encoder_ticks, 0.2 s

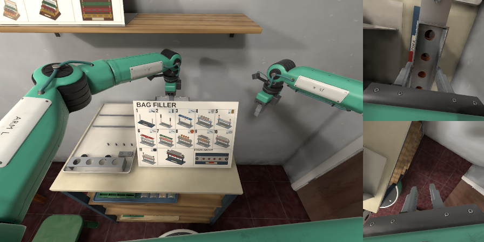R joints 89 61 -93 92 -91 86 -1, 616 -418 158, 1 0 -100, 53 -85 0, 27. L joints 95 4 -103 55 -80 82 134, 728 -9 165, 1 1 -100, 99 -11 1, 50. Torso joints 656. Base. Camera 137 -9 628, 69 -6 -72, -8 -100 0
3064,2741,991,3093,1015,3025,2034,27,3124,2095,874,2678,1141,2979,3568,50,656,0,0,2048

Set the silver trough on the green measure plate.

3063,2740,991,3092,1015,3025,2034,27,3119,2096,875,2675,1141,2974,3564,40,656,0,0,2048
